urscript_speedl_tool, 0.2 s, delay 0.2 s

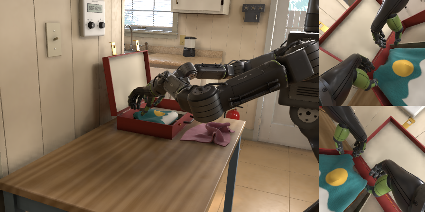R -23 364 1358, -37 93 4, -92 -36 -13, 30, tips 15 24 124, 21 69 125, 4 69 125, -13 69 122, -28 71 110. L -65 370 1236, -31 94 18, 57 33 -76, 29, tips 15 -25 125, 21 -69 126, 4 -69 125, -12 -69 122, -27 -71 110. Base. Camera 461, 1 27 96, 100 -4 0

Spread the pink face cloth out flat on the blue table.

speedl(in_tool([-0.008, 0.011, 0.001, -0.03, -0.03, -0.01]), a=5) # right
rq_move(138) # right
set_thumb([0.000, -0.015, 0.000]) # right
set_index([0.000, 0.016, 0.000]) # right
set_middle([0.000, 0.016, 0.000]) # right
set_ring([0.000, 0.016, 0.000]) # right
set_little([0.000, 0.015, -0.002]) # right
speedl(in_tool([-0.010, -0.009, 0.000, 0.03, -0.05, 0.01]), a=5) # left
rq_move(140) # left
set_thumb([0.000, 0.017, 0.000]) # left
set_index([0.000, -0.013, 0.000]) # left
set_middle([0.000, -0.014, 0.000]) # left
set_ring([0.000, -0.014, 0.000]) # left
set_little([0.000, -0.008, 0.000]) # left
set_base([0.000, 0.000, 0.00])
